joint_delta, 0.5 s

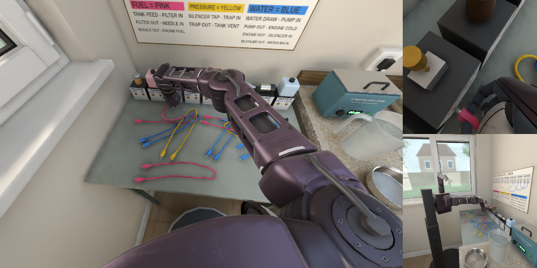R joints 83 7 -104 46 -99 64 -15, 672 -31 30, 52 48 -71, -22 -72 -65, 2, tips 16 29 90, 18 50 91, 5 38 52, -9 36 46, -19 35 43. Torso joints 640. Base. Head -18 56. Camera 120 -23 529, 53 -17 -83, -31 -95 0

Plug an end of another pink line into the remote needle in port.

R489458518387528512440498t503517490i501485490m500500500r500500500l500500500 B500500500
